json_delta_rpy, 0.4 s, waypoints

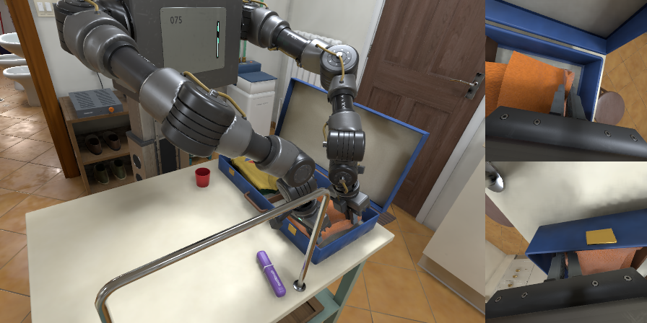R 592 45 40, 27 34 -90, -95 25 -20, 8. L 626 195 40, 23 34 -91, 96 -24 16, 8. Base. Camera 787 -514 624, -55 63 -54, 72 69 7

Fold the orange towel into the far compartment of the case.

{"right": {"position": {"x": 4.6, "y": -0.7, "z": -3.8}, "rotation": {"roll": -0.2, "pitch": -0.2, "yaw": -0.1}, "grip": 0.02}, "left": {"position": {"x": 4.9, "y": 0.2, "z": -2.3}, "rotation": {"roll": 0.1, "pitch": -0.1, "yaw": 0.0}, "grip": 0.05}}
